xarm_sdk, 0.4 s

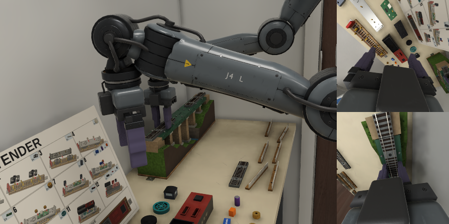R 587 -195 138, 0 0 -100, 99 -13 0, 29. L 489 262 265, 0 0 -100, 57 -82 0, 94. Base. Camera 237 781 516, 30 -90 -31, -95 -29 -9
right.set_servo_cartesian([586.6, -195.0, 138.4, 179.9, -0.1, 82.7])
right.set_gripper_position(260)
left.set_servo_cartesian([489.1, 261.6, 264.7, -179.9, -0.2, 34.9])
left.set_gripper_position(850)
base.move(0.0, 0.0, 0.0)

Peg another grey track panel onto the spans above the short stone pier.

right.set_gripper_position(359)
left.set_servo_cartesian([488.8, 261.4, 264.6, -179.9, -0.2, 34.9])
